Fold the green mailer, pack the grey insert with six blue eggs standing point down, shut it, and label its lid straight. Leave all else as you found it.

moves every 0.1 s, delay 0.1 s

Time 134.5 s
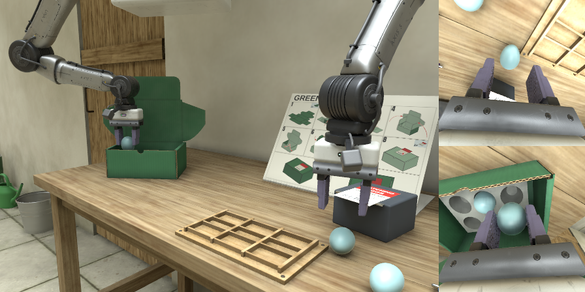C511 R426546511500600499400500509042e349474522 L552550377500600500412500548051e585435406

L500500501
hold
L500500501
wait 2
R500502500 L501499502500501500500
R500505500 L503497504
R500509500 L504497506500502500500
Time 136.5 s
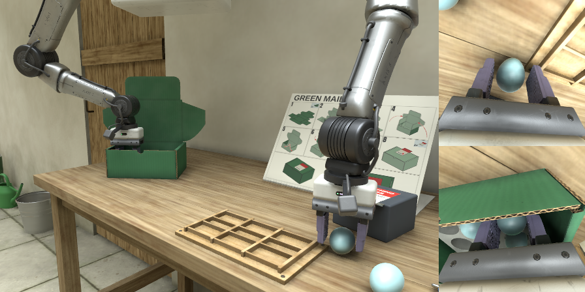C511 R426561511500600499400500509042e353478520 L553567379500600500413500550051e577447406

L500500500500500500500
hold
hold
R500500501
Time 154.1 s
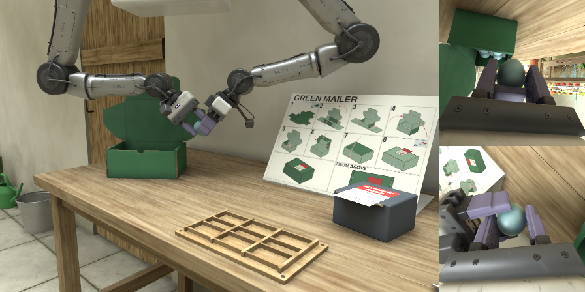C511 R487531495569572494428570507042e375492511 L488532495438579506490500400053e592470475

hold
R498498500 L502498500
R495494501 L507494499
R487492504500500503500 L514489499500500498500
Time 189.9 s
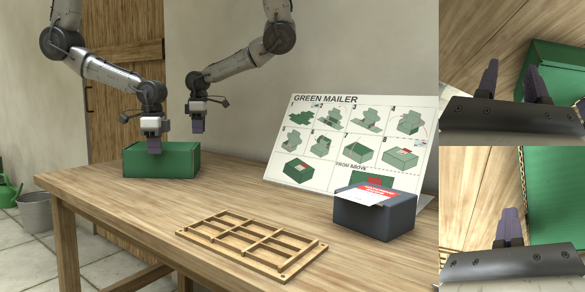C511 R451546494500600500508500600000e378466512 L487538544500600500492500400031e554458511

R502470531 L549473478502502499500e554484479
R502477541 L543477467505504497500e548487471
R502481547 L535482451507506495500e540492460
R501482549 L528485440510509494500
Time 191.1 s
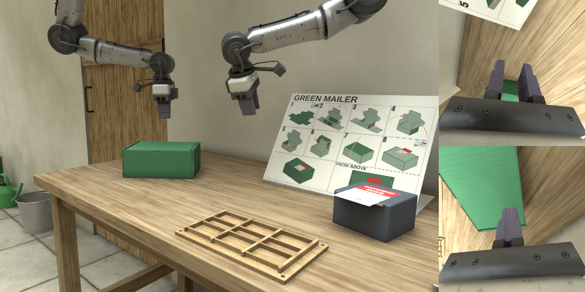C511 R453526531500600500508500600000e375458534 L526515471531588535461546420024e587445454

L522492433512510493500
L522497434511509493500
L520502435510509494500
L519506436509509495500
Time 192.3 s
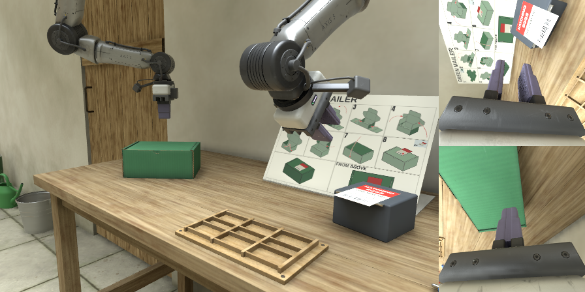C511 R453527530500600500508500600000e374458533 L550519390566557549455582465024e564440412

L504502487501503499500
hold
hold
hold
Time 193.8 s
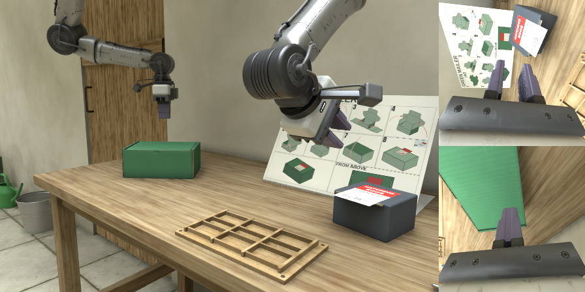C511 R453527531500600500508500600000e374459533 L551521387567556548455583467024e561441411

Re497512503 L500513500e501514500
Re497513504 L500515500e501516500
Re498516504 L500518501e500518500
Re498517504 L500518500e500519500
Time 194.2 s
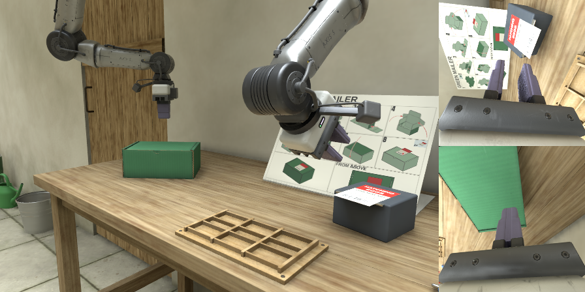C511 R453526531500600500508500600000e373465535 L551529387567556548455583467024e561448411

Re499517504 L500519500e500520500
Re499517504 L500519500e500519500
Re499516504 L500517500e500517500
R500501500e500514503 L500514500e500515500
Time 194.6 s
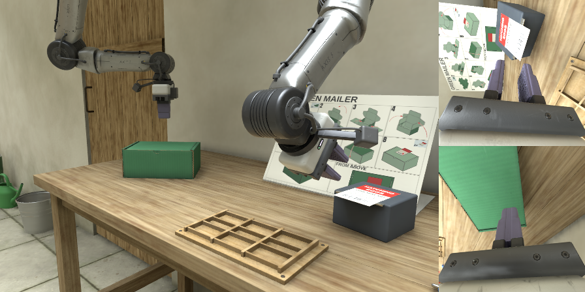C511 R453526531500600500508500600000e372472536 L551536387567556548455583467024e561457411

Re500511502 L500512500e500512500
R500501500 L501509500e499509500
L500505500e499505500
hold
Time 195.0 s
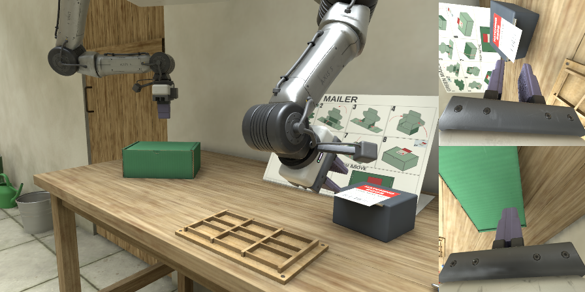C511 R453527531500600500508500600000e372475537 L551540387567556548455583467024e561460411

hold
L501501500500500499500
L503505502502500497500
L506510505504500495500
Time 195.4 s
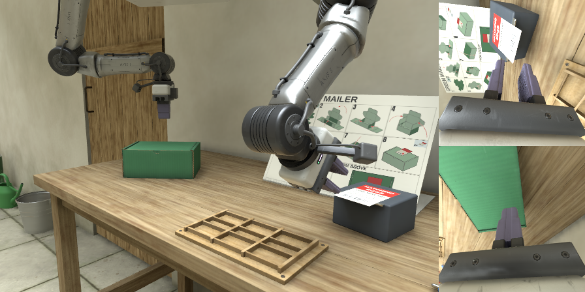C511 R453527531500600500508500600000e372475537 L552541387568554549456584468024e560461411

L511518508506500492500
L516523511508500489500
L518522513508500490500
L518516514506500493500
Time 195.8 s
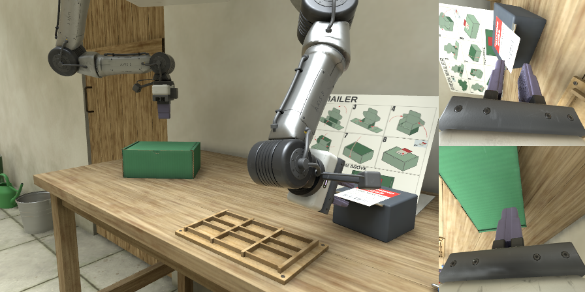C511 R453527531500600500508500600000e372475537 L558549391575539554469592478024e548468412

L517510512503501496500
L514505510501501498500
L510502507
L506500504500500500476
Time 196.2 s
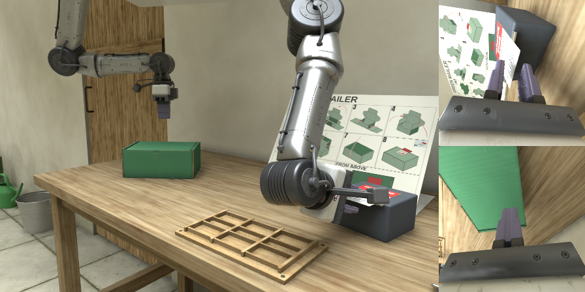C511 R453527531500600500508500600000e372475537 L564552396577534555472594481024e547470415

hold
hold
L500500500
hold
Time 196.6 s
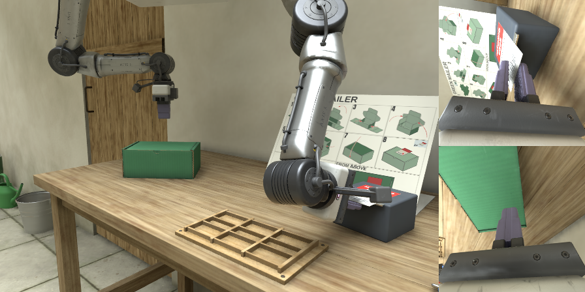C511 R453527531500600500508500600000e372475537 L565552396576534555472594481004e548470415

hold
hold
L500498500
L500494500
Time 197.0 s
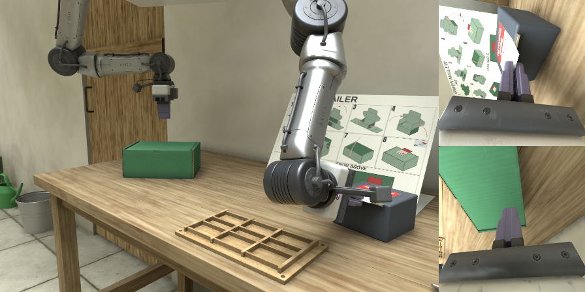C511 R453527531500600500508500600000e372475537 L565551396577533555473594481001e549470415

L500488500
L499483499499500500500
L499475499501500499500
L498470499502499497500e521483493
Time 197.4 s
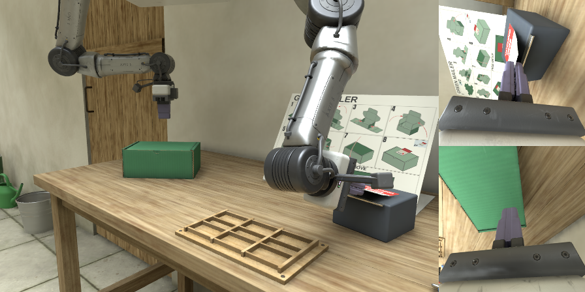C511 R453527531500600500508500600000e372475537 L565543396577533555473594481000e558465414

L493470500503497496500e511479483
L483473499504493496500e497477474
L465479497504487496500e477481469
L449486496505481496500e459489470
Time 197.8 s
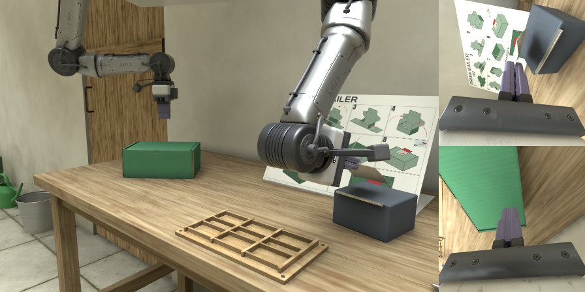C511 R453527531500600500508500600000e372475537 L557532396572526564480597483000e557456405

L439490497505478496500e450495475
L438492501504478496500e453497482
L447494516502482497500e474497491
L456497534502486498500e497500499
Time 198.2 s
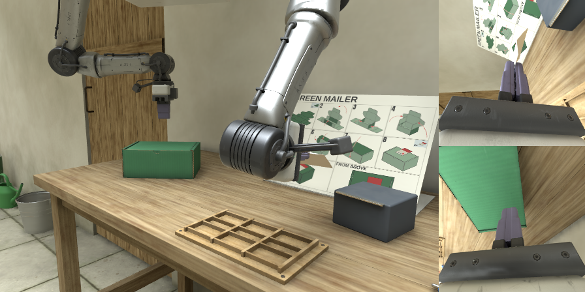C511 R453527531500600500508500600000e372475537 L532528398551518584491598484000e540454397

L465499551502489499500e514503506
L469500560501491500500e520505510
L471500563500492500500e518507512
L471501564501493500500e514510513
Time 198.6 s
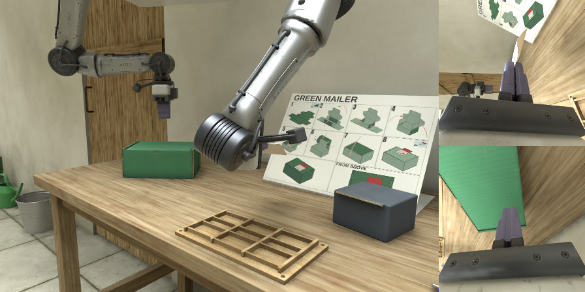C511 R453527531500600500508500600000e372475537 L518528422540516590494599485000e546456400

L471501564501493500500e510513514
L471500564501492500500e507514515
L472500564500492501500e506517519
L471500564500492501500e504520523
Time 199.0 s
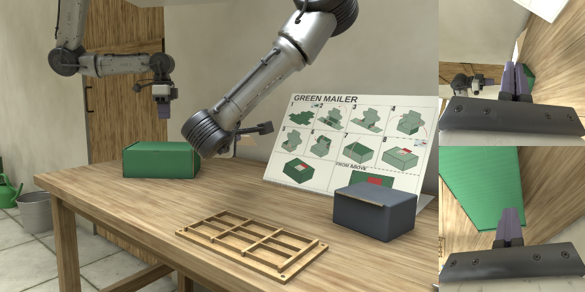C511 R453527531500600500508500600000e372475537 L506528449530515594495599485000e549462407

L471500564500492500500e499521523
L471501564500493500500e495521523
L471501564500493501500e492522524
L471500564501492501500e490522525
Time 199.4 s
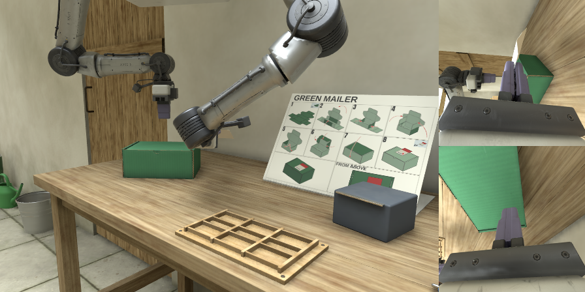C511 R453527531500600500508500600000e372475537 L494528477520515597497599486000e547471417

L470500563501492500500
L470501560500493500500
L469502550500495500500
L468504537500496500500
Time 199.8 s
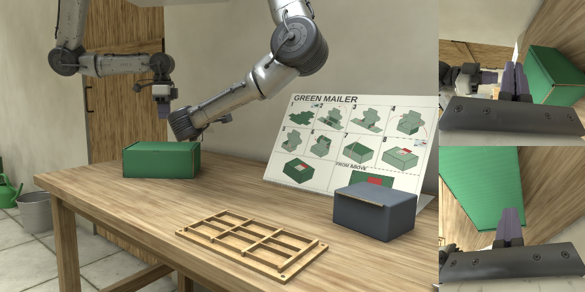C511 R453527531500600500508500600000e372475537 L479529504510513599499599487000e540481428

L465507521
L464508511e468509511
L464508505e467506508
L467508504e469505509
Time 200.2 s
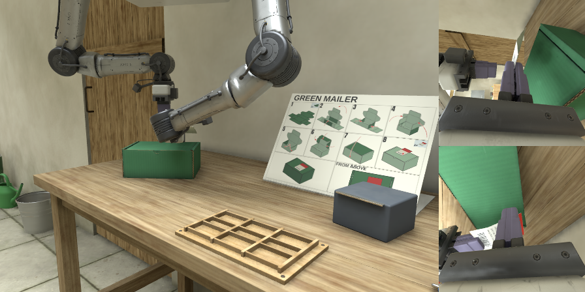C511 R453527531500600500508500600000e372475537 L466532509509513599499599487000e527485434

L475506503
L484504502
L493502501
hold
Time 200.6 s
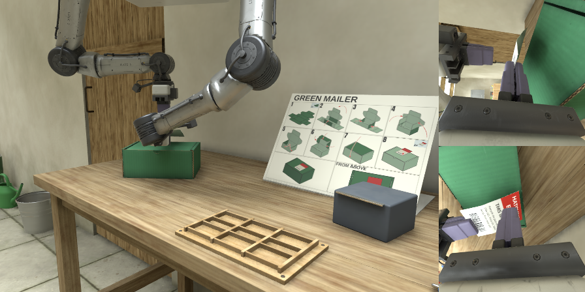C511 R453527531500600500508500600000e372475537 L458534510509513599499599487000e519486437

hold
hold
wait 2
L500500499
hold
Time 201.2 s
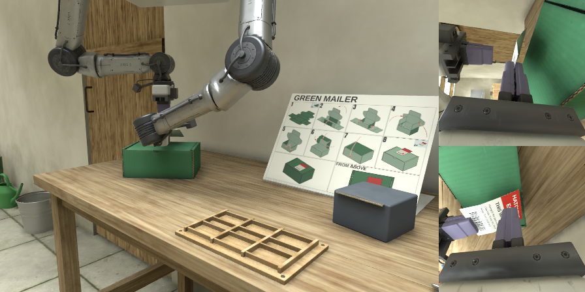C511 R453527531500600500508500600000e372475537 L458534510509513599499599487000e519486437

hold
hold
R502504499 L500504498
R504508498 L500508495
R506513496 L500511493500499500500
